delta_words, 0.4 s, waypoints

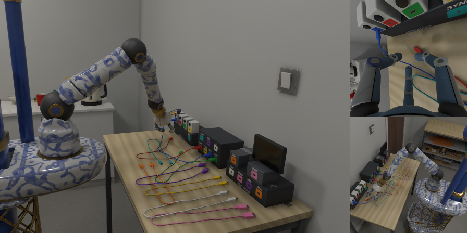R -23 473 1441, 22 71 66, -21 70 -68, 32, tips 0 -24 147, 21 12 146, -21 12 146. Base. Camera 547, 1 27 96, 100 -4 0

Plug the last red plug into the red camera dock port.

R right 22 down 48 away 19 open 1t500500500i500500500m500500500 B500500500
